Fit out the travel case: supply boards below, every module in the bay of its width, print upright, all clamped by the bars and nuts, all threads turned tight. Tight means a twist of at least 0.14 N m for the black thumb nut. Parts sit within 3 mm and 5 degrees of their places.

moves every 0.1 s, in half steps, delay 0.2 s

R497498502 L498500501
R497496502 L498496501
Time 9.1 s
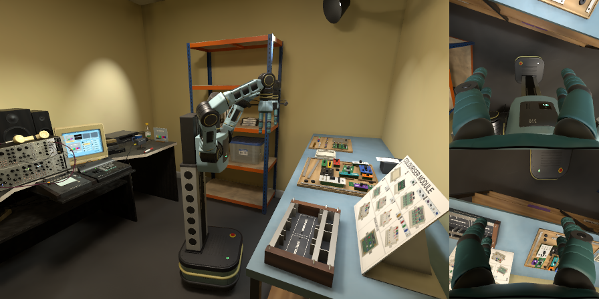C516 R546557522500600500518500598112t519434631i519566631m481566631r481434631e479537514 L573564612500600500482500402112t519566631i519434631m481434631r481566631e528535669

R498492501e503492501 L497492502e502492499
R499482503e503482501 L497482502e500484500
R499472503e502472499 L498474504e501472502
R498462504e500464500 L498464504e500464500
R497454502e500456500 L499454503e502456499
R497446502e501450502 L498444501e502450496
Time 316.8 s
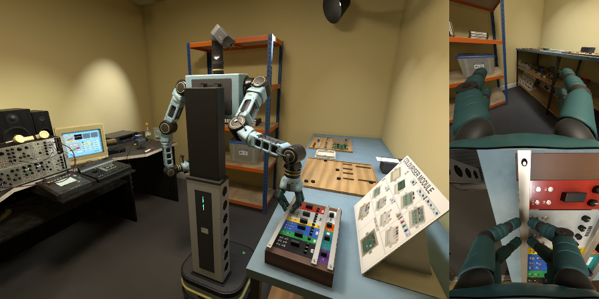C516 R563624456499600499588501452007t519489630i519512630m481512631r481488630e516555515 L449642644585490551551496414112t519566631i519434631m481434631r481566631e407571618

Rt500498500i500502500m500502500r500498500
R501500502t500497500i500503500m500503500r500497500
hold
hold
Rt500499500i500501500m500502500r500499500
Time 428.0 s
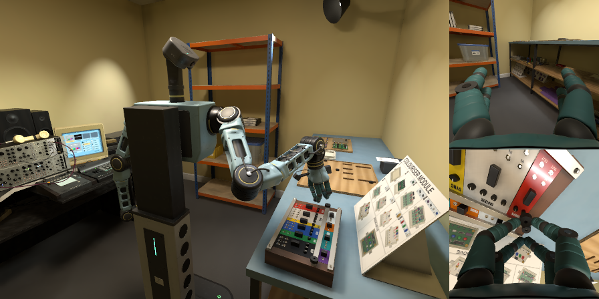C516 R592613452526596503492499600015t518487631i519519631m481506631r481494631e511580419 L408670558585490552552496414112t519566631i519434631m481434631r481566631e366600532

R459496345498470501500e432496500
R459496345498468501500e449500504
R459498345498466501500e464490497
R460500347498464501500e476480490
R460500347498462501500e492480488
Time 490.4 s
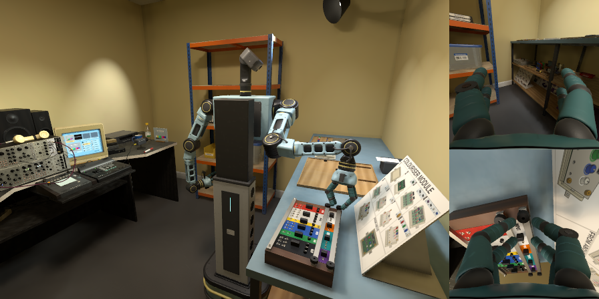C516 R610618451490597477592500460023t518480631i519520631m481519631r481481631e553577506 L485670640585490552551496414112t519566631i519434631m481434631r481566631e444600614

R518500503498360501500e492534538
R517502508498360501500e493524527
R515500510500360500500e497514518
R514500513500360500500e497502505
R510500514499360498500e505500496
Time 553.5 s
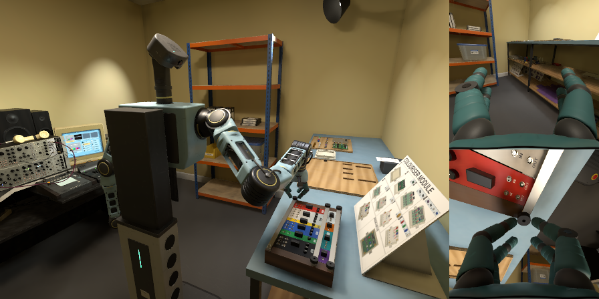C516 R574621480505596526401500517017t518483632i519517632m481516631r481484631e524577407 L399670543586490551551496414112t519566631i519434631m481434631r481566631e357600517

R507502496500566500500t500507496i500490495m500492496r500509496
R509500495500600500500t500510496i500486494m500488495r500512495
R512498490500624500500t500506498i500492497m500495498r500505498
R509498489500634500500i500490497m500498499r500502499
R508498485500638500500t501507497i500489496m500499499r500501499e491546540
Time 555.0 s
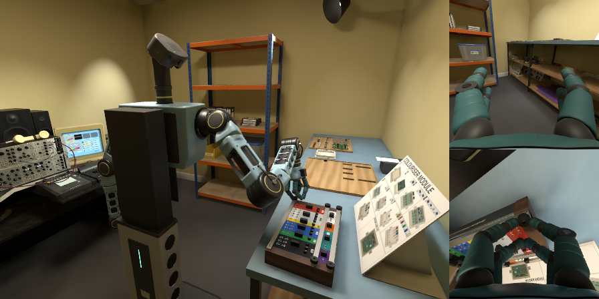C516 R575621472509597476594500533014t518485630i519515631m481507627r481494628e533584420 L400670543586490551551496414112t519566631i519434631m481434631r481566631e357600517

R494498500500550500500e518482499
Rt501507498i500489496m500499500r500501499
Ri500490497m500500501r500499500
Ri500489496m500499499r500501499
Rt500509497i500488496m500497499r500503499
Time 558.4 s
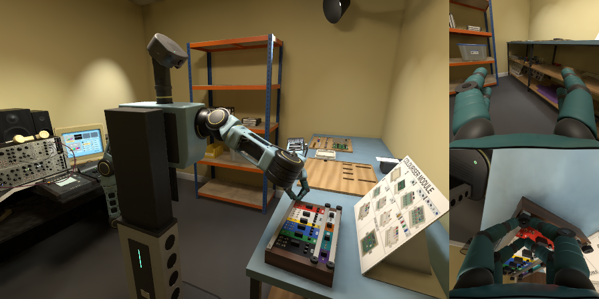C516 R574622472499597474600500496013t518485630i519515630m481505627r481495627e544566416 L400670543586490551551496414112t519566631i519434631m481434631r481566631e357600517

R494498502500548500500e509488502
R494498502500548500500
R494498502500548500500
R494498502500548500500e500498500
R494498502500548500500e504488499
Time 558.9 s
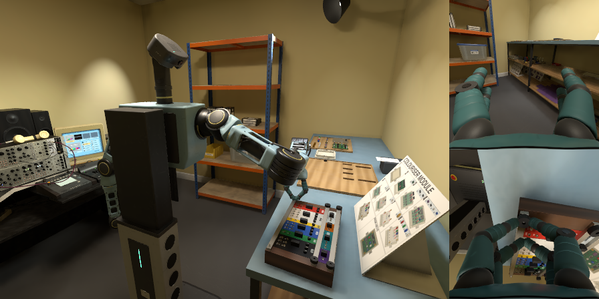C516 R572622472489597477591501458013t518485630i519514630m481505627r481495627e545565416 L400670543586490551551496414112t519566631i519434631m481434631r481566631e357600517

R494498502500544500500
R494498502500532500500
hold
R498498501
hold
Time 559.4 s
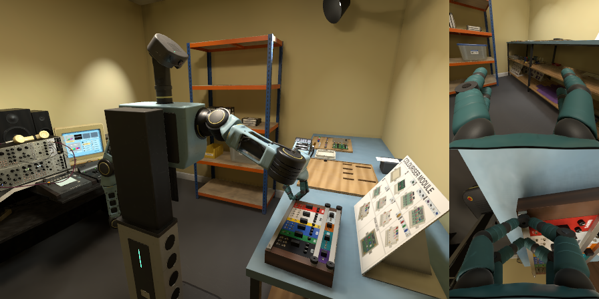C516 R571622473484597480578501438013t518485630i519514630m481505627r481495627e545564416 L400670543586490551551496414112t519566631i519434631m481434631r481566631e357600517

hold
R498498501500508500500
R496498501500518500500
R496498501500530500500
R495498504500540500500
R495498504500544500500
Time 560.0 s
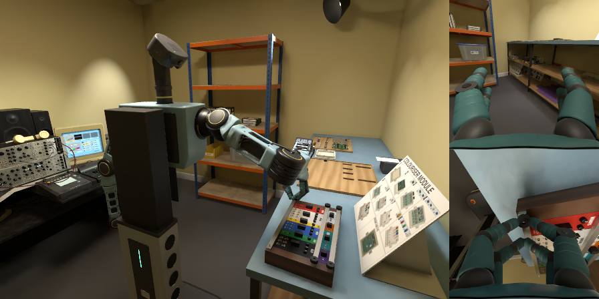C516 R571622473481597482571501430013t518485630i519514630m481505627r481495627e545565416 L400670543586490551551496414112t519566631i519434631m481434631r481566631e357600517

R495498504500546500500
R495500504500546500500e491510496
R495498506500548500500i499470483e494500493
R495498506500548500500e497490490
R497498505500546500500
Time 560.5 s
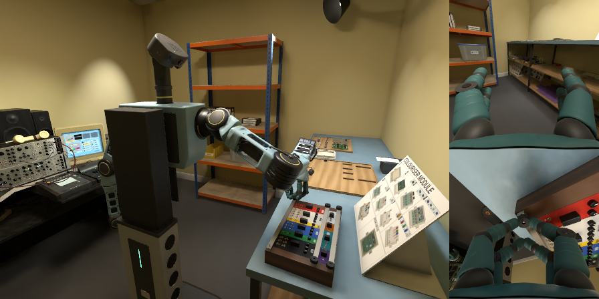C516 R570622474476596489544501410013t517485630i519514630m481505627r481495627e543568416 L400670543586490551551496414112t519566631i519434631m481434631r481566631e357600517

R497498503500532500500
Ri499469483
Ri499470483
R498498501500498500500i498470483
Ri498470483
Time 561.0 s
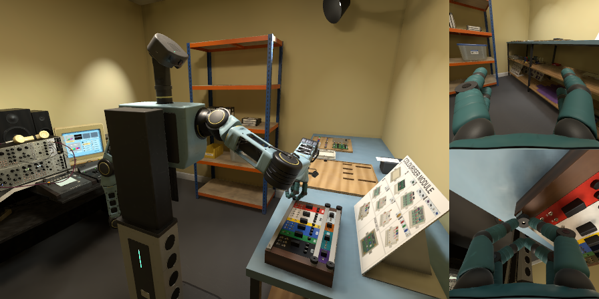C516 R570622475475596493529501404013t517485630i519514630m481505627r481495627e542567415 L400670543586490551551496414112t519566631i519434631m481434631r481566631e357600517

Ri498470483
Ri498470483
Ri498470483
Rt501512495i499482492m500488493r500512493
Rt500501500i500498500m500499500r500501500
Rt500498500i500502500m500502500r500498500
Rt500497500i500503500m500503500r500497500
hold
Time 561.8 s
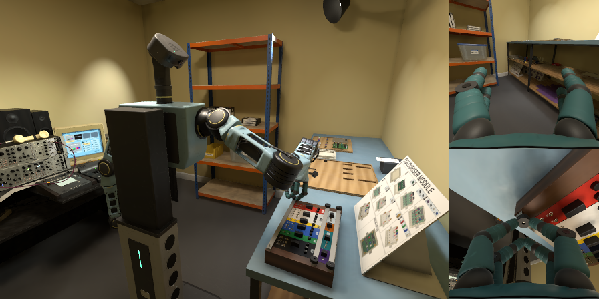C516 R570621475475596492530501405018t517483631i519517631m481507628r481493628e542567415 L400670543586490551551496414112t519566631i519434631m481434631r481566631e357600517

hold
Rt500501500
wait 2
R500486500t500499500i500502500m500502500r500498500
R499472498
R498462501i500501500
R498462501t501498500i500501500m500507502r500493502
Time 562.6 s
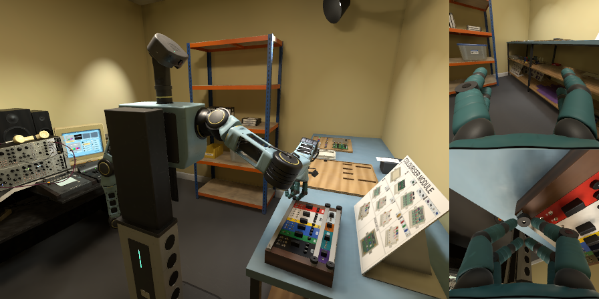C516 R570619475475596493530501405022t517481631i519520631m481510628r481490628e542567415 L400670543586490551551496414112t519566631i519434631m481434631r481566631e357600517

R498472501m500508502r500492502
Rm500508503r500491503
Ri500501500m500506502
hold
Rt501499501m500503501r500498501
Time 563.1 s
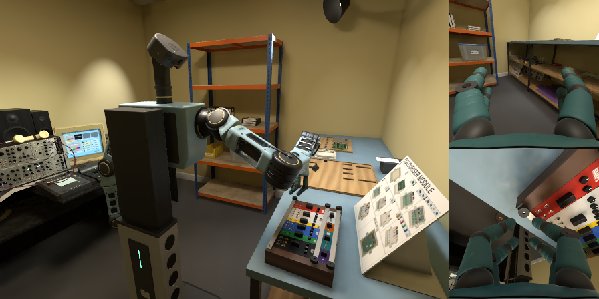C516 R570614475475596493530501405024t518480631i519520631m481519631r481481631e543567415 L400670543586490551551496414112t519566631i519434631m481434631r481566631e357600517

hold
Rr500499500 B502499500
Rr500499500 B507498500
B515495500
B524493500
B533490500
B540488501
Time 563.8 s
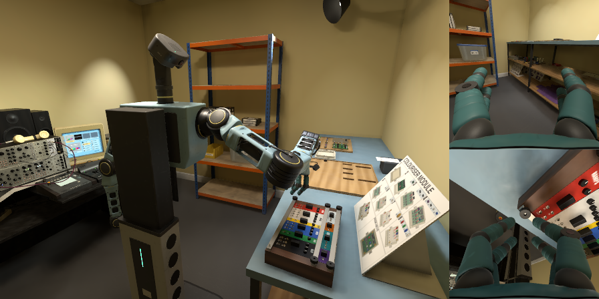C516 R573614478475597493530501405026t519479632i519521631m481521631r481479631e547567419 L403670547586490551551496414112t519566631i519434631m481434631r481566631e362600521

B547485501
B553483500
B558482500
B561481501
B565480501
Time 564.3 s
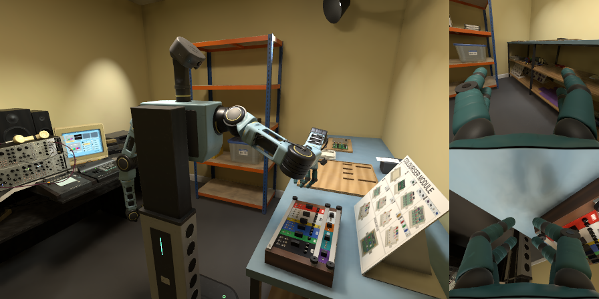C516 R592614498475596493530501405026t519479632i519521631m481521631r481479631e565567438 L422670566586490551551496414112t519566631i519434631m481434631r481566631e380600541

B567479500
B568479500
B568479501
B568479501
B565479500
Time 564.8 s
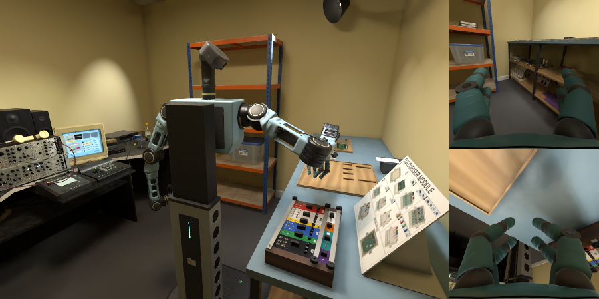C516 R615614523475596493530501405026t519479632i519521631m481521631r481479631e591567466 L445670590586490551551496414112t519566631i519434631m481434631r481566631e405600567

B562481500
B558482501
B552484501
B546485500
B540488500
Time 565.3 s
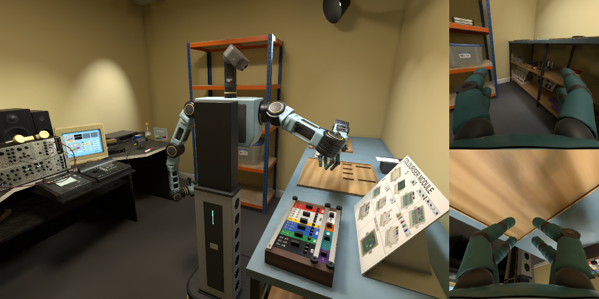C516 R639615548475596492531500405026t519479632i519521631m481521631r481479631e614567490 L468671616585491551551496414112t519566631i519434631m481434631r481566631e428600591

B532490500
B524493500
B516495500
hold
hold
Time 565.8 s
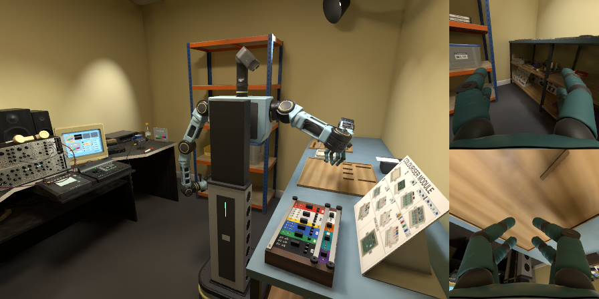C516 R652615562474596492531501405026t519479632i519521631m481521631r481479631e625567502 L481670629585491551551496414112t519566631i519434631m481434631r481566631e439600603

hold
hold
R501500502
hold
hold
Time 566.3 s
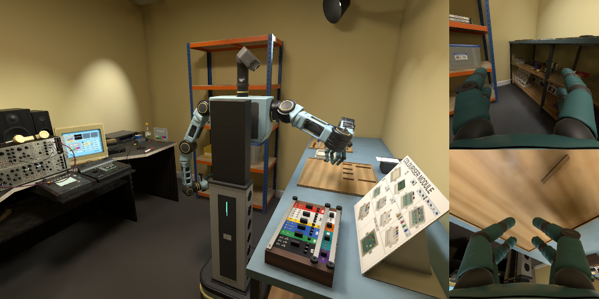C516 R652614562475596493531501405026t519479632i519521631m481521631r481479631e625567502 L481670629585490551551496414112t519566631i519434631m481434631r481566631e439600603

hold
hold
Re493518506
Re487540514
Re481556522
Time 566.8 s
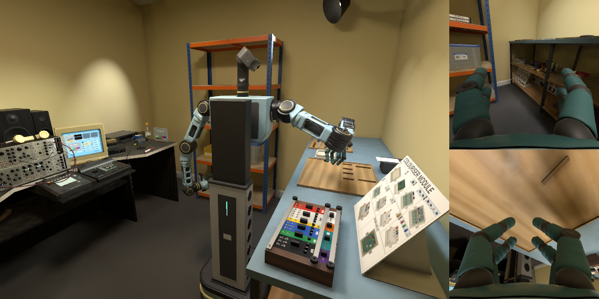C516 R652614562475596492531501405026t519479632i519521631m481521631r481479631e625567502 L481670629585490551551496414112t519566631i519434631m481434631r481566631e439600604

Re481552522
hold
hold
hold
hold
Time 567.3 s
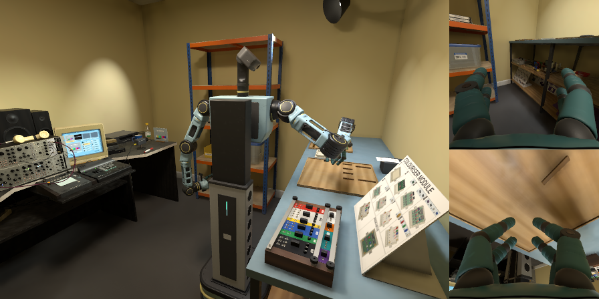C516 R652614562475596493531501405026t519479632i519521631m481521631r481479631e622576506 L481670629585490551551496414112t519566631i519434631m481434631r481566631e440600603

R505502524500496500500e522484511
R512508551500490500500e548458522
R522514585500468500500e582424550
R528518606500446500500
R533516601502430499500
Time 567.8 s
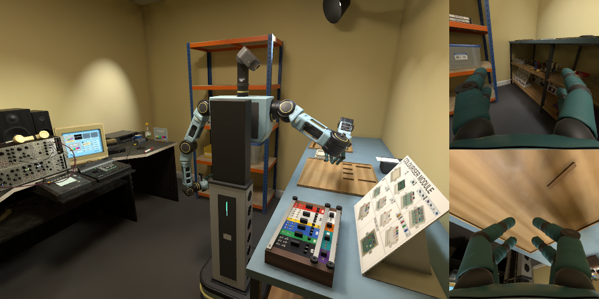C516 R654616569475596490537500407026t519479632i519521631m481521631r481479631e629570509 L481670629585490551551496414112t519566631i519434631m481434631r481566631e440600603

R536512583502422499500e553468591
R535508571504414499500e525520589
R531510574504400499500e509544591
R530510577504388499500
R529510575503380497500
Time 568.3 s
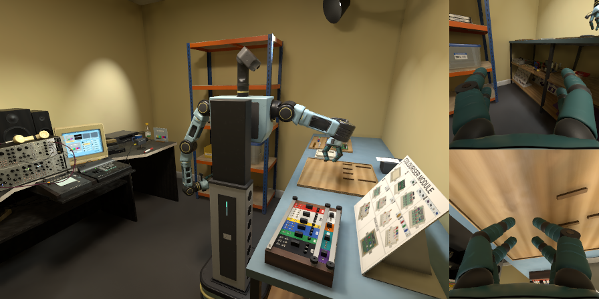C516 R661619587484596478582501443026t519479632i519521631m481521631r481479631e641564529 L481671630585491551551496414112t519566631i519434631m481434631r481566631e439600604

R531508572501376498500
R529508567501376498500
R529506565502376499500
R526506563502376499500
R524508564502376499500
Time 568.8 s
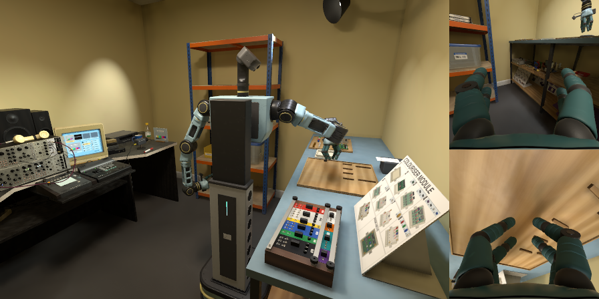C516 R669622604508596475593501536026t519479632i519521631m481521631r481479631e641568544 L481671630585490551551496414112t519566631i519434631m481434631r481566631e439600603

R522506562502376499500
R519506561502376499500
R517506560502376499500
R515506560504376499500
R510506559502376499500
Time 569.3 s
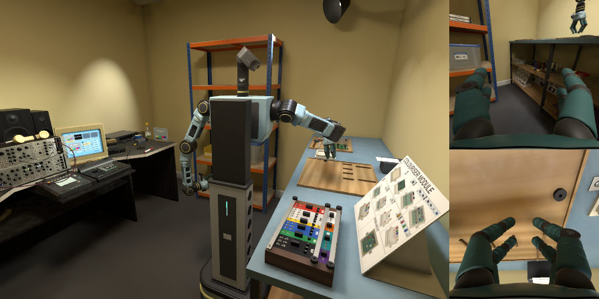C516 R674623616524597489538501593026t519479632i519521631m481521631r481479631e641567548 L481671630585490551551496414112t519566631i519434631m481434631r481566631e439600603

R508504558502376499500
R506504557502376499500
R503504553502380501500
R499504548502388501500
R497504540502400499500
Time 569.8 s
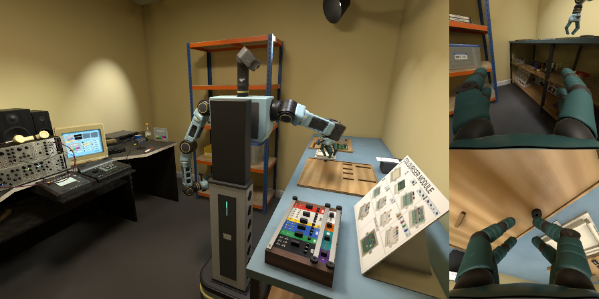C516 R676625630521597513444501583026t519479632i519521631m481521631r481479631e641566549 L481671630585490551551496414112t519566631i519434631m481434631r481566631e439600603

R497502532502414499500
R498502523502432499500
R498500515502458499500
hold
hold
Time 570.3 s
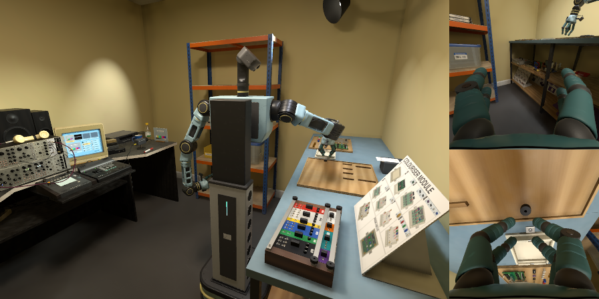C516 R675626636511597523410500543026t519479632i519521631m481521631r481479631e641566552 L481671630585490551551496414112t519566631i519434631m481434631r481566631e439600603

hold
hold
hold
R499498498
R499498496
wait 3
R496510499
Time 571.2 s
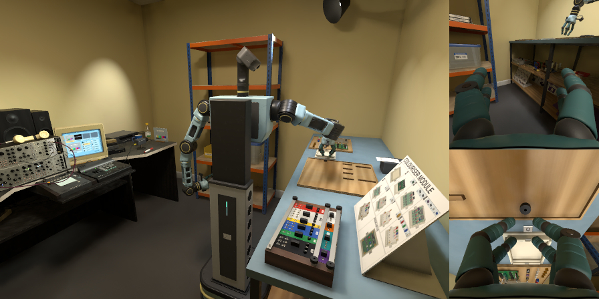C516 R675626636511597523410500543026t519479632i519521631m481521631r481479631e641566552 L481670630585490551551496414112t519566631i519434631m481434631r481566631e439600603

R496524499
R494534500
R496534499
R497530497
R497526497
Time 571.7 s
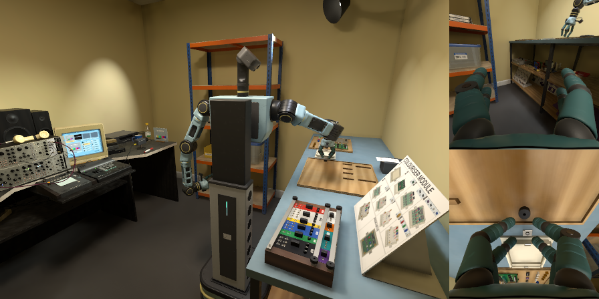C516 R675630636511597523410500543026t519479632i519521631m481521631r481479631e640568552 L481671630585490551551496414112t519566631i519434631m481434631r481566631e439600603

R498518499
hold
hold
hold
Rt500506500i500496501m500494500r500505500
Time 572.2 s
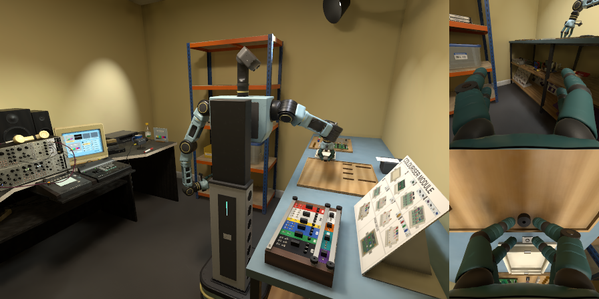C516 R675634636511597523410500543026t519479631i519521631m481521631r481479631e640569553 L481671630585490551551496414112t519566631i519434631m481434631r481566631e440600603

hold
Ri500496500r500505500
Rt500507499i500494500m500494500r500505500
Rt500508499i500494500m500494500r500505500
Ri500494500m500494500r500505500
Rt500502499i500500499m500494500r500505500
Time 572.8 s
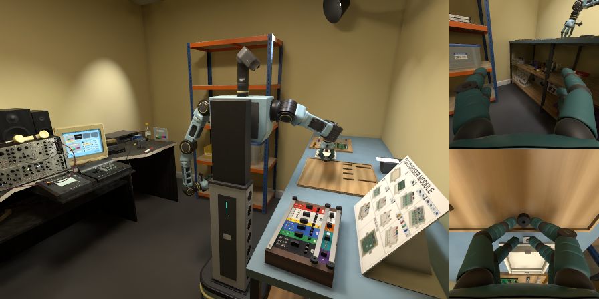C516 R675634635511597523410501543017t519482632i519516631m481514631r481485631e640569553 L481670629585490551551496414112t519566631i519434631m481434631r481566631e440600603

Ri500500499m500494500r500505500
Rm500494500r500505500
Rr500505500
Rt500503499i500497499m500498499r500502499
Rt500506498i500492498m500493497r500506497
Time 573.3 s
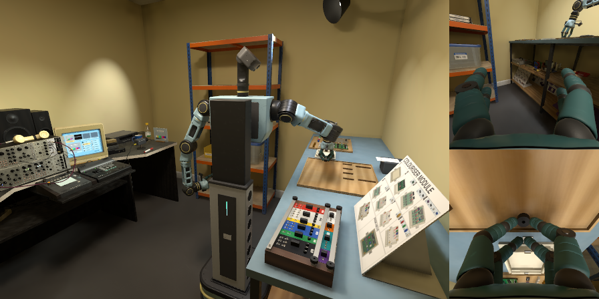C516 R675634636511597523409500543017t519483632i519516631m481506632r481492632e640569553 L481670630585490551551496414112t519566631i519434631m481434631r481566631e439600603

R498500499t500507498i500491497m500492496r500508496
R498496499m500492496
R497492497
R497486497i500493497m500494496r500506497
R499482496t500504499i500495498m500496498r500504498
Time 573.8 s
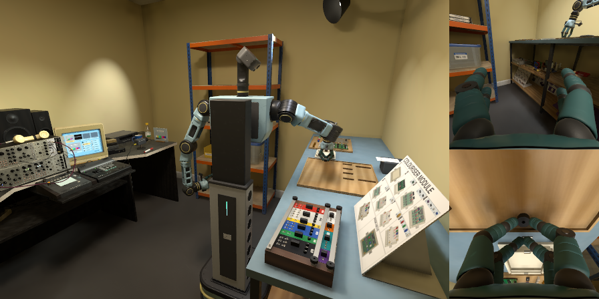C516 R675634636511597523409500542015t519484631i519515631m481505631r481493631e640569553 L481671630585490551551496414112t519566631i519434631m481434631r481566631e439600603

R499476498
R498470501i500494498
R498468501
R499470498
R499478498
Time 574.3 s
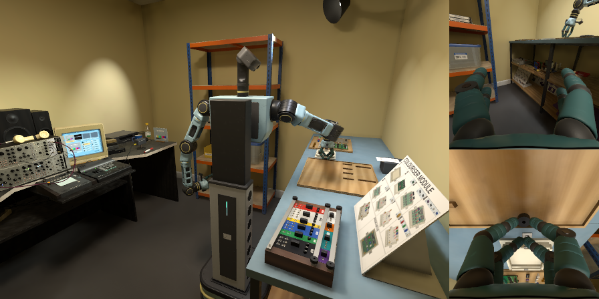C516 R674629636511597523410500543016t519484631i519516631m481505631r481493631e641568552 L481670630585490551551496414112t519566631i519434631m481434631r481566631e439600603

hold
hold
hold
hold
B498501500
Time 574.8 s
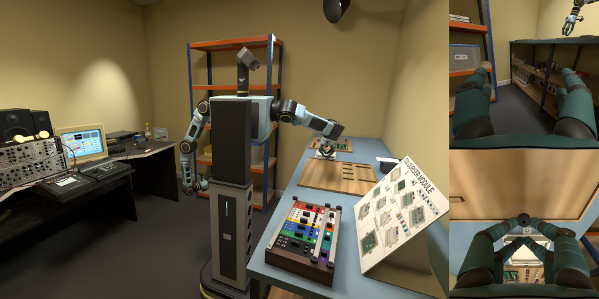C516 R675626636511597523410500543016t519484631i519516631m481505631r481493631e641567551 L481671630585490551551496414112t519566631i519434631m481434631r481566631e439600603

B493504500
B486509500
B479514500
B471518500
B464522501
B458526501
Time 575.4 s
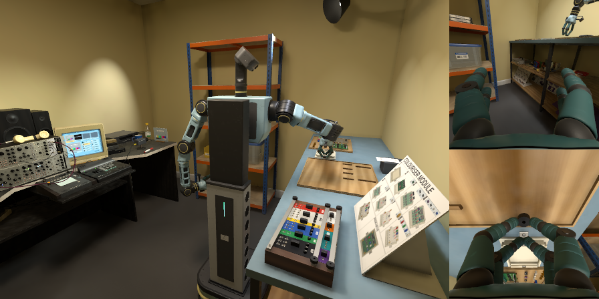C516 R668627631511597523410500543016t519484631i519516631m481505631r481493631e633567546 L475670625585491551551496414112t519566631i519434631m481434631r481566631e431600598

B453530500
B449532500
B445534501
B442536501
B440538500
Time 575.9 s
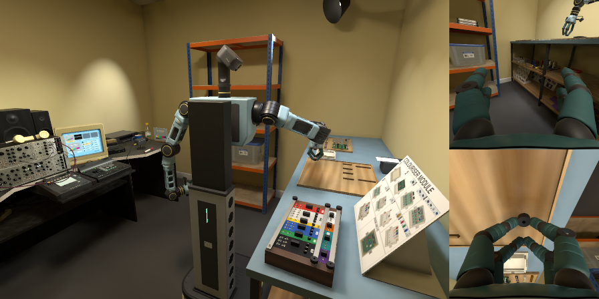C516 R644626617511597523409500542016t519484631i519516631m481505631r481493631e607567530 L450670610585490551551496414112t519566631i519434631m481434631r481566631e406600582

B439539500
B438539501
B439538501
B441537501
B444535500
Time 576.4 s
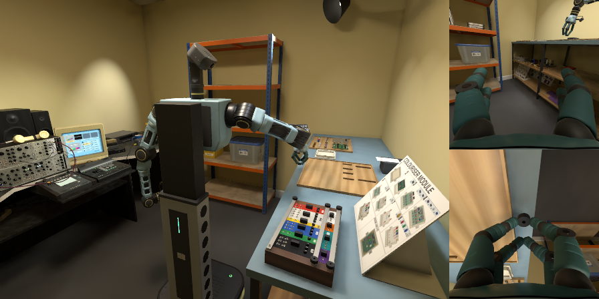C516 R608626595511597523409500542016t519484631i519516631m481505631r481493631e575567511 L415671588585490552551496414112t519566631i519434631m481434631r481566631e373600562

B448533500
B452530501
B457526501
B464522500
B470519500
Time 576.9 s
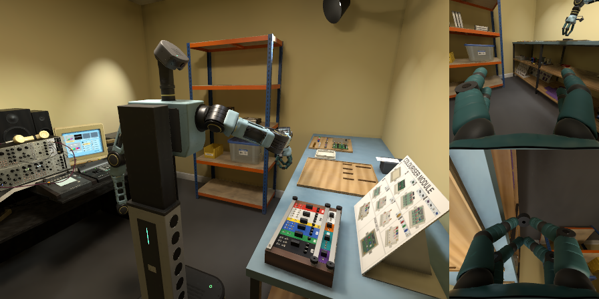C516 R583626580511597523409500542016t519484631i519516631m481505631r481493631e548567494 L390671572585490552552496414112t519566631i519434631m481434631r481566631e346600545

B477515500
B484510500
B492505500
hold
hold
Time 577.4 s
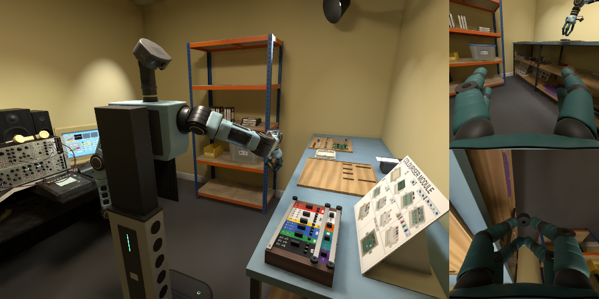C516 R570626571511597523409500542016t519484631i519516631m481505631r481493631e537567487 L377671564585490552552496414112t519566631i519434631m481434631r481566631e336600538

hold
hold
hold
hold
Re491518505
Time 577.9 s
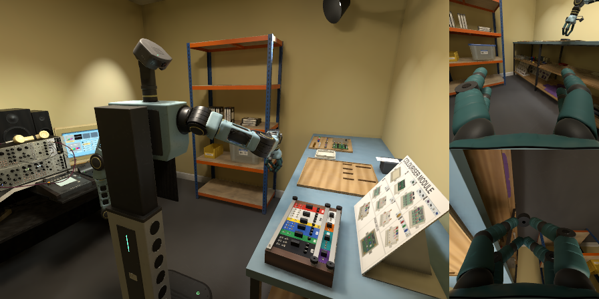C516 R570626571511597523409500542016t519484631i519516631m481505631r481493631e538567487 L377670564585490552552496414112t519566631i519434631m481434631r481566631e336600538

Re481536507
Re474550509
Re470552512
Re467554517
Re466550520
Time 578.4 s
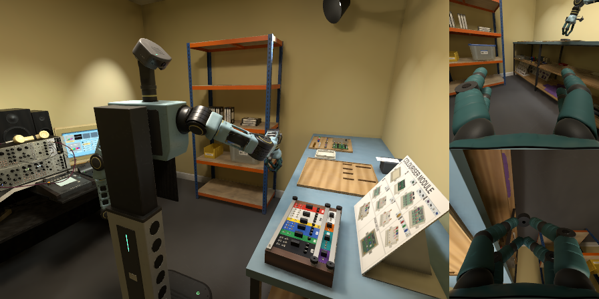C516 R570626572511597523409500542015t519484631i519516631m481505631r481493631e534574488 L377671564585491552552496414112t519566631i519434631m481434631r481566631e336600538

Ri500492497m500494497r500505497
Rt500505498i500491497m500493497r500506497
Rr500505498
Rt500503499i500494498m500496498r500504499
hold
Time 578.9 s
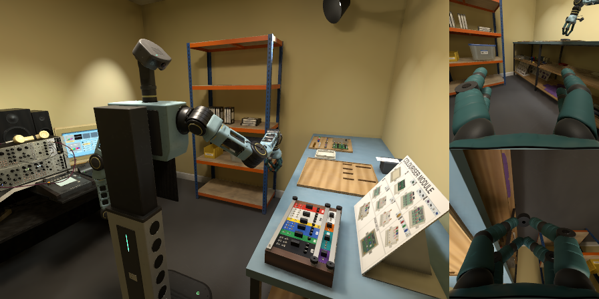C516 R570626571511597523409500542015t519484631i519515631m481505631r481493630e530580491 L377671564585491552552496414112t519566631i519434631m481434631r481566631e335600538

hold
R496498476500502500500
R490496449500504500500
R484494411500506500500e501506406
R476490382500508500500
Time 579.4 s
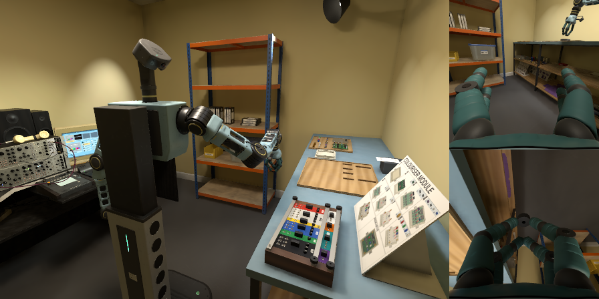C516 R570626570511597523409500543015t519484631i519515631m481505631r481492631e530580487 L377671564585491552552496414112t519566631i519434631m481434631r481566631e335600538

R470488361500510500500
R466486352500510500500t500505499i500493498m500494498r500505498e487472346
R465484348499510502500i500492497m500493497r500506497e468474353
R463484348499508502500t500506498i500491497r500507497e444488364
R465484348499508502500i500490497m500492497e421502377
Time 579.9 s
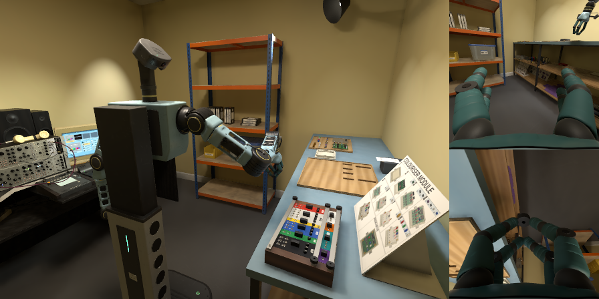C516 R564624541514596524413500549015t519484631i519515631m481505631r481493631e528578457 L377670564585490552552496414112t519566631i519434631m481434631r481566631e335600538

R466486346498510501500e401512388
R467486343496512501500i500491497
R469486341496512499500
R467486343496512501500
R467486343496510501500e363510446
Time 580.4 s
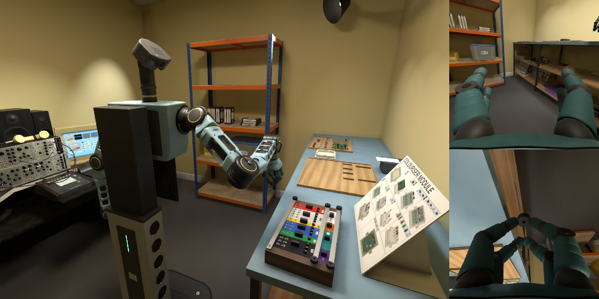C516 R558621512514596523416499554015t519484631i519515631m481505631r481493631e506579433 L377670564585490552552496414112t519566631i519434631m481434631r481566631e335600538

R468486345498510501500e359518468
R468488345498510501500e359522487
R466488346498512501500e373516498
R465488344496512501500e386512506
R463488344496512501500e402500504
